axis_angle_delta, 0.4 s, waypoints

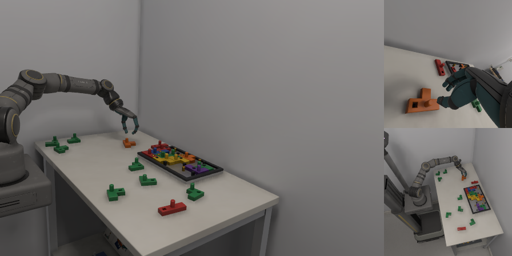R 584 181 70, 4 -7 -100, 57 -82 8, 23, tips 13 22 105, 20 57 106, 6 57 106. Base. Camera -58 -972 435, 64 73 -25, 76 -64 7

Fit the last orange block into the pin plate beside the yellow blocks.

position: -0.7 1.7 -1.7; rotation: 0.11 -0.09 -0.99 3.8; gripper: 2.3; thumb: 0.0 0.0 0.0; index: 0.0 0.0 0.0; middle: 0.0 0.0 0.0
base: 0.0 0.0 0.0
